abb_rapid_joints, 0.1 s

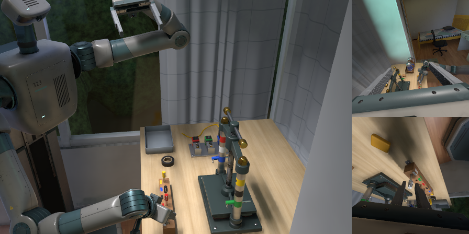R joints 39 18 -30 88 -113 88 130, 650 -42 871, 4 65 -76, -100 6 0, 31. L joints 93 48 -15 138 -82 97 45, 428 183 1447, 69 -61 -40, -69 -72 -9, 128. Torso joints 752. Camera 1070 -727 1756, -42 75 -52, 88 48 -1
T_ROB_R: MoveAbsJ [38.8,18.0,-30.2,87.9,-112.8,87.8,130.3], vmax, fine, tool0;
T_ROB_R: g_MoveTo 31.1;
T_ROB_L: MoveAbsJ [93.3,47.7,-15.2,137.7,-82.2,97.1,44.9], vmax, fine, tool0;
T_ROB_L: g_MoveTo 128.0;
Set_torso [751.6];

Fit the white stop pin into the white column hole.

T_ROB_R: MoveAbsJ [38.7,18.1,-30.1,87.9,-112.9,87.7,130.3], vmax, fine, tool0;
